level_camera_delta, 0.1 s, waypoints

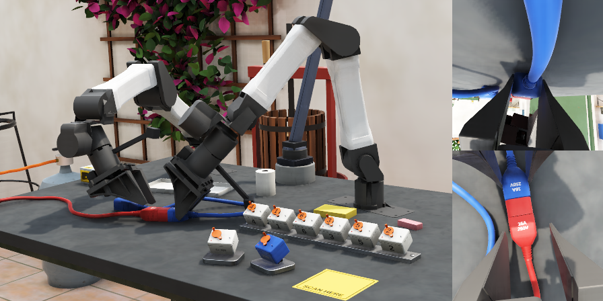R -188 398 1564, 44 85 -30, -22 -23 -95, 53. L -110 428 1547, -69 72 11, -25 -9 -96, 33. Camera 445, -1 19 98, 100 5 0

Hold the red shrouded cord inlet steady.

R505521507504500498496 L500500500500499500495
